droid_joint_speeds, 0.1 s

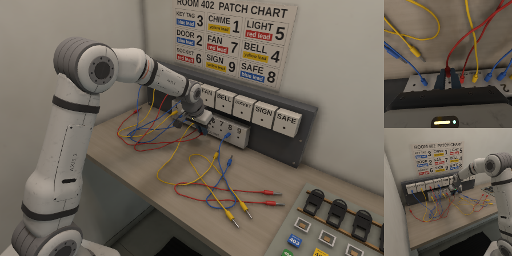R joints 20 21 102 -1 32 2, 628 -214 69, 40 -16 -90, 37 93 0, 12. Torso joints 361. Camera -184 -403 608, 81 23 -53, 29 -96 2

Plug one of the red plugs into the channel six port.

[0.01, 0.03, -0.04, 0.01, 0.01, -0.02, 1.00, 0.000]
